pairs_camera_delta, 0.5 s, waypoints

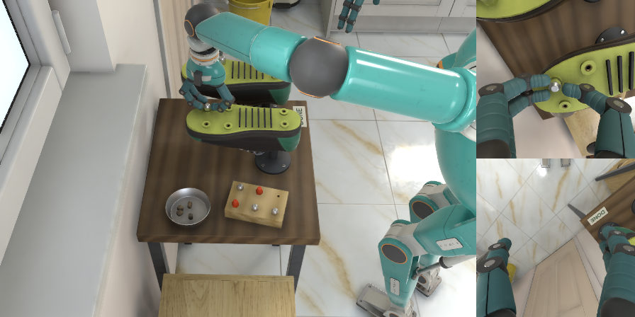R 309 -368 1227, 0 64 77, -65 58 -48, 126, tips 0 -75 146, 12 74 147, -12 74 147. L -71 -119 1143, -1 64 77, 91 33 -26, 14, tips 0 17 130, 12 -15 131, -12 -14 131. Base. Camera 971, 1 -64 -77

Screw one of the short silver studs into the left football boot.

R: position x=+0 y=+0 z=+0 | L: position x=-1 y=-3 z=-2 rotation rx=+0.4 ry=-38.4 rz=-46.6 grip=-1 thumb thumb_x=+0 thumb_y=-1 thumb_z=+0 index index_x=+0 index_y=+0 index_z=+0 middle middle_x=+0 middle_y=-1 middle_z=+0 | base forward=+0 left=+0 turn_left=+0.0
